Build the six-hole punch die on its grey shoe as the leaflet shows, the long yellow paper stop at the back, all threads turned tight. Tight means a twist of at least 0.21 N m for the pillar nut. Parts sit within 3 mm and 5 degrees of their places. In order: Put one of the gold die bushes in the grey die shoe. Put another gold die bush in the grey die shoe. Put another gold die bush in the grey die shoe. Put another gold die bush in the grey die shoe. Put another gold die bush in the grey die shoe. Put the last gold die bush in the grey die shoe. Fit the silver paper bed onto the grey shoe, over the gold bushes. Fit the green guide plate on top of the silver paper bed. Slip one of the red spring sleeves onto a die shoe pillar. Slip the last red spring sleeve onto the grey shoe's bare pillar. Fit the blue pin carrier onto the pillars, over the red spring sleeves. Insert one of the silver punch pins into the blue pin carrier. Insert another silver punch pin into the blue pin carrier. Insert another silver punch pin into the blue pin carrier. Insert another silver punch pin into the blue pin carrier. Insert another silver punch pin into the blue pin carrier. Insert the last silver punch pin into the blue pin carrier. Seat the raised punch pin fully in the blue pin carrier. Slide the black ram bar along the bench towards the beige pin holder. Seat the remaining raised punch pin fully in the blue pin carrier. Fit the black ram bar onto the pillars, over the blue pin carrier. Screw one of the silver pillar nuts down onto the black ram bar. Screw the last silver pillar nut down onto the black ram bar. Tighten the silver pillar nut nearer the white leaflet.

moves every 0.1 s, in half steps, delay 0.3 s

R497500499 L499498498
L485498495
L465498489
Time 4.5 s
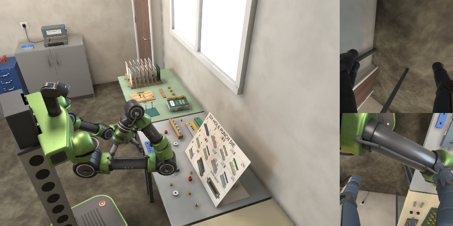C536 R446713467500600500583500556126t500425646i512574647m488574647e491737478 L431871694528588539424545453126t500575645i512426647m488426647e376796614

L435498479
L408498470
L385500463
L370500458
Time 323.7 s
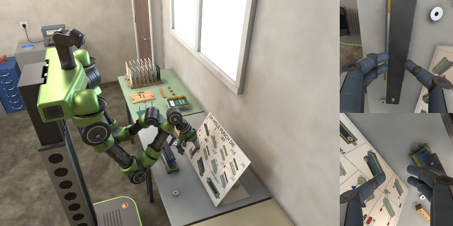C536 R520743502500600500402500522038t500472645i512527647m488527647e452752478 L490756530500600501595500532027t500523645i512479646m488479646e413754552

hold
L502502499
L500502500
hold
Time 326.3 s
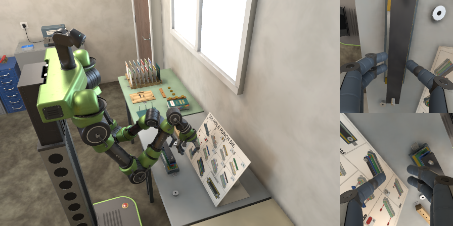C536 R520743502500600500402500522038t500472645i512527647m488527647e452752478 L490758530499600501595500532033t500526645i512476647m488476646e411755552

L470466592500474500500t500501500
L463474615500470500500
L458480625500468500500
L456488631500466500500
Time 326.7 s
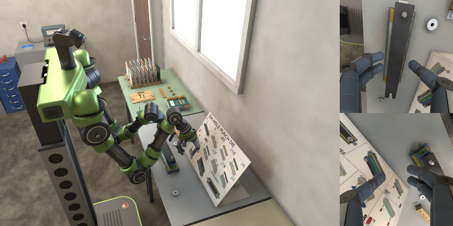C536 R520743502500600501402500522038t500472645i512527647m488527647e452752478 L488751537500600500592500538043t500531645i512470647m488471646e414754552

L456494633500466500500
L454502634502466499500
L456508633503466501500
L458516625503468501500
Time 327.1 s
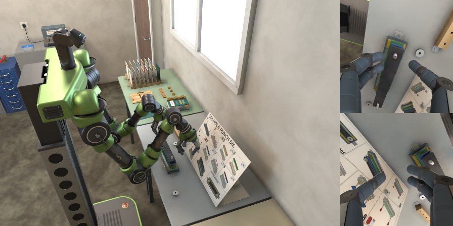C536 R520743502500600501402500522038t500472645i512527647m488527647e452752478 L483748557500600500584500554044t500531645i512470647m488470646e411756558

L461522611501470502500
L470528585500476500500
L479528558502482499500
L488522531
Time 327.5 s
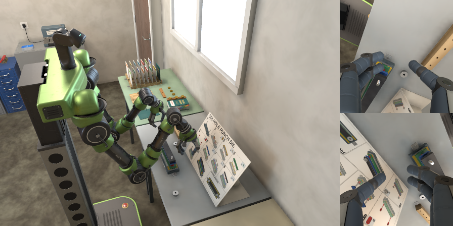C536 R520743502500600501402500522038t500472645i512527647m488527647e452752478 L476750578500600500573500569044t500531645i512470647m488470646e406757564

hold
hold
hold
hold
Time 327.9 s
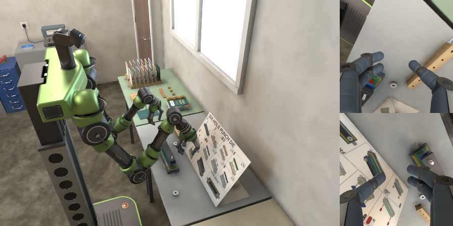C536 R520743502500600500402500522038t500472645i512527647m488527647e452752478 L473754587500600500566500575044t500531645i512470647m488470646e401758567

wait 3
L499498498
hold
hold
L499496498
R499490498e501490502 L497490499e503490501
R499478498e501478502 L497478499e503478501
R497462499e500462500 L497464499e500464500
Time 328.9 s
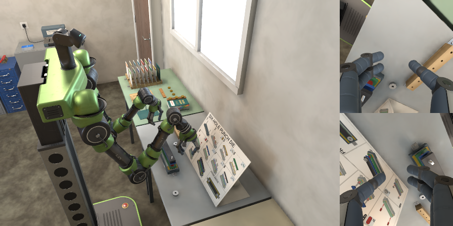C536 R520743502500600500402500522038t500472645i512527647m488527647e452752478 L473754588500600500565500576044t500531645i512470647m488470646e400758567

R497450499e501452502 L497450499e503452501
R497438499e505444504 L497438499e508446502
R498434501e508442505 L499434498e513444502
R500436500e507442503 L500438500e510444501
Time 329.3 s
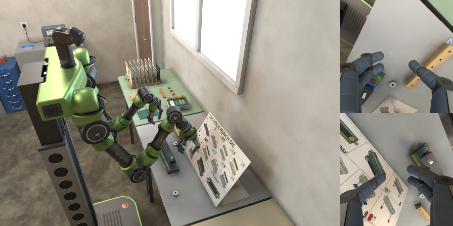C536 R520740502500600500402500522038t500472645i512527647m488527647e452749478 L473751588500600500565500576044t500531645i512470647m488470646e400756567

R500440500e504444502 L500442500e506444501
R499442498e501444502 L497444499e503444501
R497446499e500446500 L497446499e500444500
R497444499e500444500 L497444499e503444501
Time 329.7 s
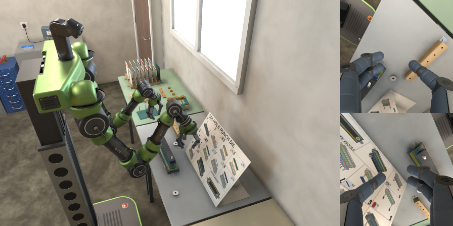C536 R520730502500600500402500522038t500472645i512527647m488527647e453740479 L473742588500600500565500576044t500531645i512470647m488470646e401747567

R497444499e500444500 L497442499e503444501
R497444499e500444500 L497444499e503444501
R497446499e500446500 L497446499e500444500
R497446499e500446500 L497446499e501444502
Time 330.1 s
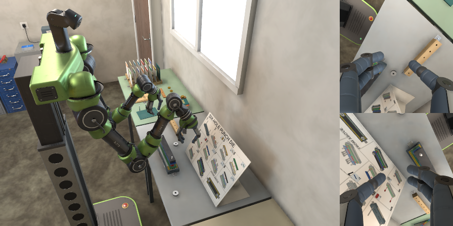C536 R520721502500600500402500522038t500472645i512527647m488527647e453731479 L473733588500600500565500576044t500531645i512470647m488470646e401738567

R497444499e501444502 L499444498e503444501
R499444498e501444502 L499442498e503444501
R499444498e500444500 L499444498e503444501
R499444498e501444502 L497444499e503444501
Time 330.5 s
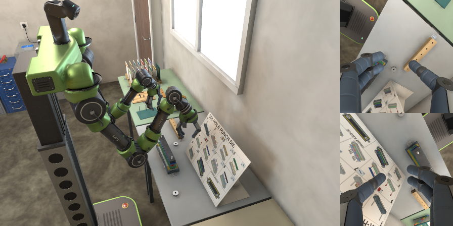C536 R520713502500600500402500522038t500472645i512527647m488527647e453723479 L473724588500600500565500576044t500531645i512470647m488470646e401730567

R497446499e500446500 L497446499e500446500
R497446499e500446500 L497446499e501446502
R497444499e501446502 L497446499e503446501
R497446499e500446500 L497446499e503446501
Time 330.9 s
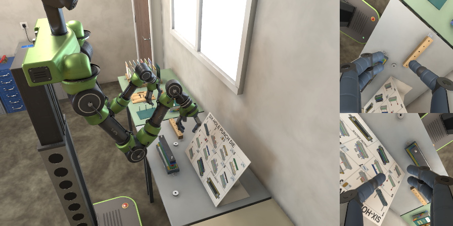C536 R520704502500600500402500522038t500472645i512527647m488527647e453714479 L473715588500600500565500576044t500531645i512470647m488470646e401721567

R497452499e496448498 L497454499e496446500
R497464499e492454495 L497464499e490452499
R497478499e493470497 L497478499e493468500
Re496484498 Le497484499
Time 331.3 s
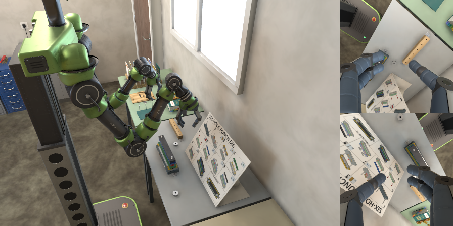C536 R520694502500600500402500522038t500472645i512527647m488527647e453703479 L473705588500600500565500576044t500531645i512470647m488470646e401710567

hold
hold
hold
R494498490t500494500i500506500m500506500
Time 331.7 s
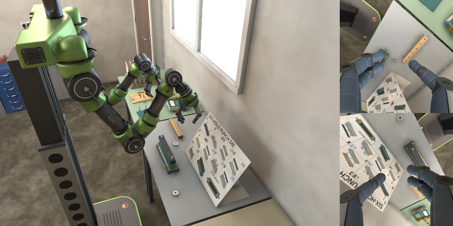C536 R519691502500600500402500522038t500472645i512527647m488527647e452700478 L473702588500600500565500576044t500531645i512470647m488470646e400706567

R488502477t500493500i500507500m500507500
R479522459500498500500
R472548444500496500500
R468576433
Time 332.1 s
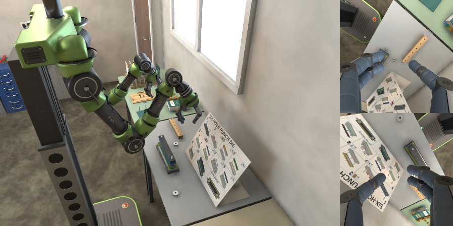C536 R520691502500600500402500522039t500471645i512528647m488527647e452700478 L473702588500600500565500576044t500531645i512470647m488470646e400706567

R464598426500496500500 L499498498
R464610426500496500500
R465618428499494498500
R467622431
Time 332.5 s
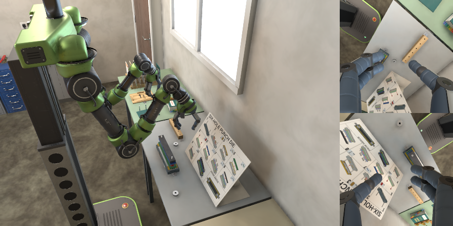C536 R516697494500600500402500520051t500466645i512533647m488533647e444703472 L473702588500600500565500576044t500531645i512470647m488470646e400706567

R467624436500494500500
R469626439
R470630444500496500500
R473632449499496498500
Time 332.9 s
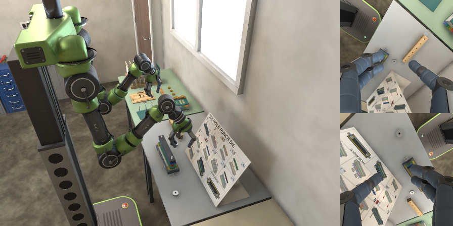C536 R511716483500600500402500518051t500465645i512533647m488534647e425707462 L473702588500600500565500576044t500531645i512470647m488470646e400706567

R475634452499494498500
R478636457
R480636463499494498500
R483632473
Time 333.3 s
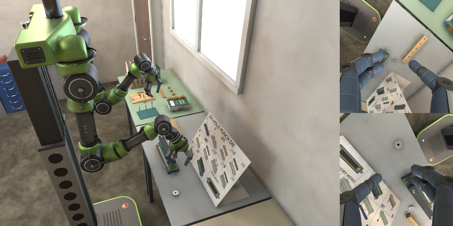C536 R506739472499600500401499515051t500465645i512534647m488534647e406707457 L473702588500600500565500576044t500531645i512470647m488470646e400706567

R487624480499496498500
R492602486
R493576493502498499500
R496546498502498499500
